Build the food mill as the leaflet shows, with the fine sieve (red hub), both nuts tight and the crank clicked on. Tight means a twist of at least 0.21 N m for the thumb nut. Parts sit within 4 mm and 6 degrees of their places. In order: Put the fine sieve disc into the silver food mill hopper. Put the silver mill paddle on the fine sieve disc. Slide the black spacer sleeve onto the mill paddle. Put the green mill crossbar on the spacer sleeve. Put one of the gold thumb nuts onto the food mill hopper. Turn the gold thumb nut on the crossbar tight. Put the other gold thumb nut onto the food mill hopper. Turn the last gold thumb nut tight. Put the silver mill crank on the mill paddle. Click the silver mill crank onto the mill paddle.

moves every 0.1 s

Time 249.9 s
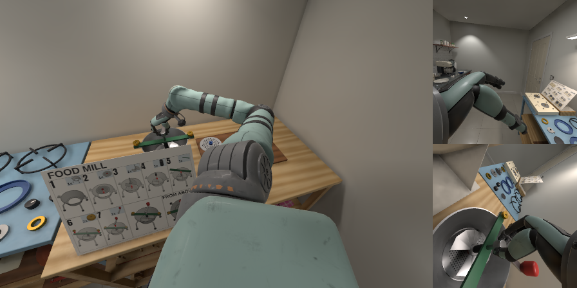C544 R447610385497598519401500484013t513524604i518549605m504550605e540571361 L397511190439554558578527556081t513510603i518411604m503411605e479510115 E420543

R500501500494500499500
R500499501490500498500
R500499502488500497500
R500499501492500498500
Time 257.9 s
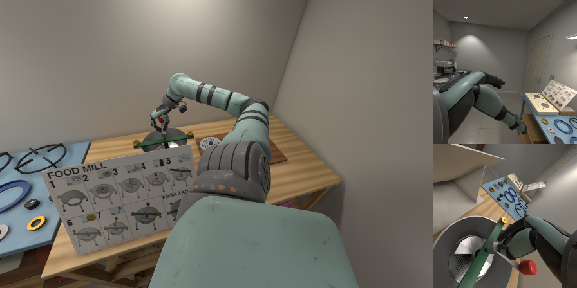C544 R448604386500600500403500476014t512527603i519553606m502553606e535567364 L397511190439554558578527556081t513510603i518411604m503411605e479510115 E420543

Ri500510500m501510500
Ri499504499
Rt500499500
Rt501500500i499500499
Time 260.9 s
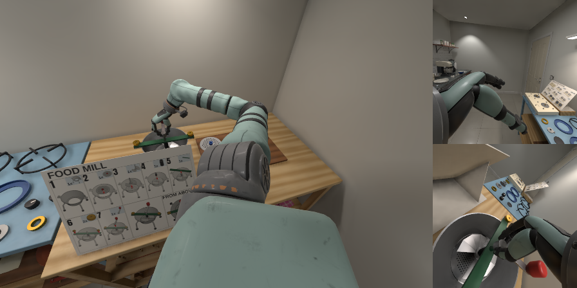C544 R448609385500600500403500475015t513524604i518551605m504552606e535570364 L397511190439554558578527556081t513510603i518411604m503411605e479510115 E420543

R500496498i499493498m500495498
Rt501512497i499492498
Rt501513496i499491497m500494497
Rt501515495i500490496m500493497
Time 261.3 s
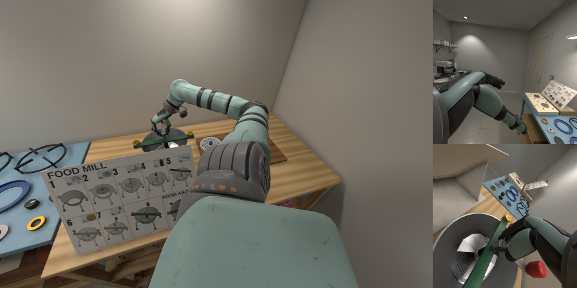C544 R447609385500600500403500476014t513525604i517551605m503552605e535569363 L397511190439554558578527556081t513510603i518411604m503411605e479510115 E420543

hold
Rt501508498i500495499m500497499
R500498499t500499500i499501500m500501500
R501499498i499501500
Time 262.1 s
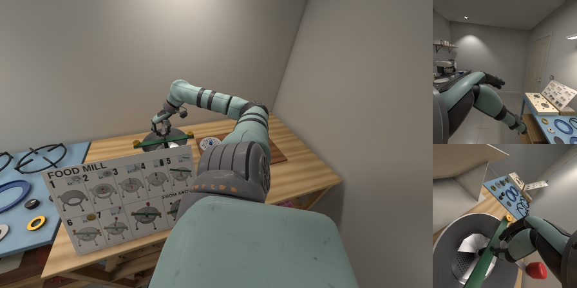C544 R447609385500600500403500476020t513521604i517554605m503555606e535570364 L397511190439554558578527556081t513510603i518411604m503411605e479510115 E420543

R500486499t500491500i500511500m500511500
R503475499502500500500t500494500i500509500
R506465499504500500500
R515464498507499501500
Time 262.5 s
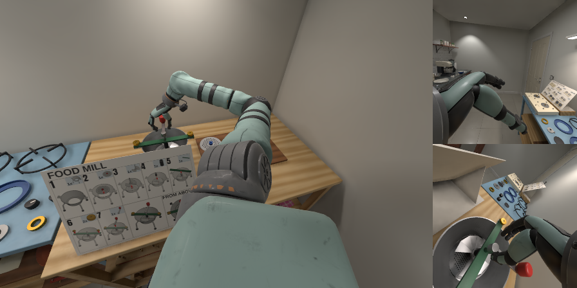C544 R449600385500600503403500476039t513514604i517565605m503565606e537565364 L397511190439554558578527556081t513510603i518411604m503411605e479510115 E420543

R529471498513499502500
R540480499517499503500
R545487499518499503500
R546491499519499502500
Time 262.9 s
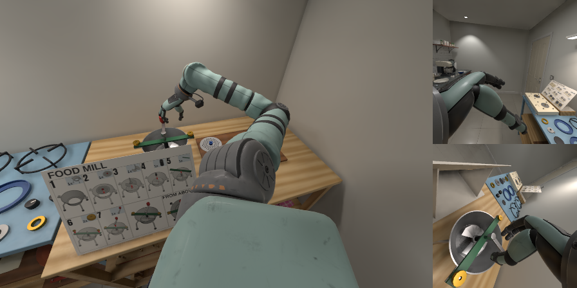C544 R464590386495596526403502474039t513514604i517565605m503566606e552568356 L397511190439554558578527556081t513510603i518411604m503411605e479510115 E420543

R545493500519499502500
R545495500518499502500
R545496499518499501500e527528460
R541496499517499501500
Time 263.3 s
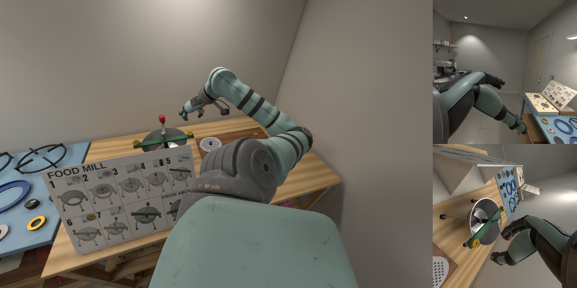C544 R484588387491585552404505474039t513514604i517565605m503566606e565579340 L397511190439554558578527556081t513510603i518411604m503411605e478510115 E420543

R534497500514500501500
R523498500509500500500
R510499500
hold
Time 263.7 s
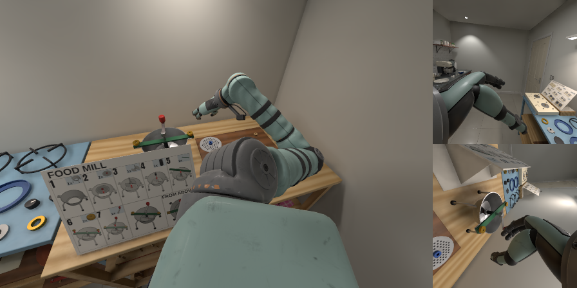C544 R494586387489577563404508474039t513514604i517565605m503566606e569585330 L397511190439554558578527556081t513510603i518411604m503411605e478510115 E420543

hold
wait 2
R499499500
hold
R498499500
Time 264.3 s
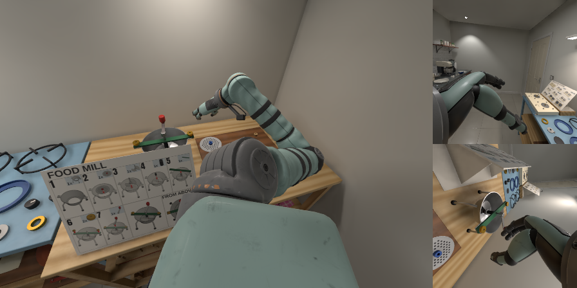C544 R494587387490577563404508474039t513514604i517565605m503566606e570585330 L397511190439554558578527556081t513510603i518411604m503411605e478510115 E420543

hold
hold
R499498500
hold
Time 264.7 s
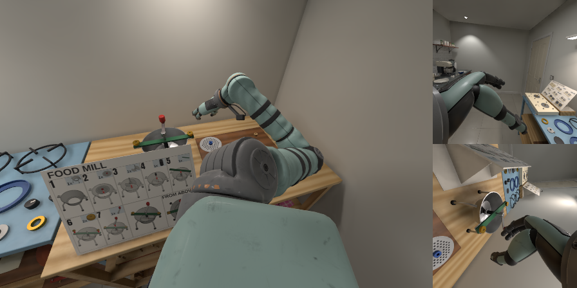C544 R494587387490577563404508474039t513514604i517565605m503566606e570585330 L397511190439554558578527556081t513510603i518411604m503411605e478510115 E420543

hold
hold
hold
hold
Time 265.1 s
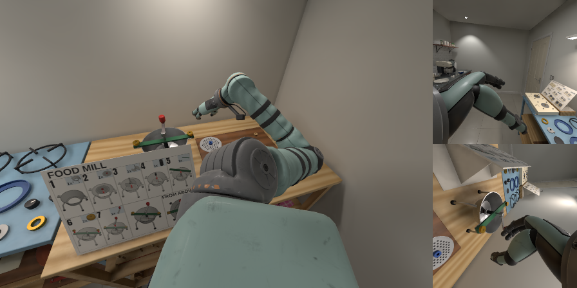C544 R494587387490577563404508474039t513514604i517565605m503566606e570585330 L397511190439554558578527556081t513510603i518411604m503411605e478510115 E420543

done
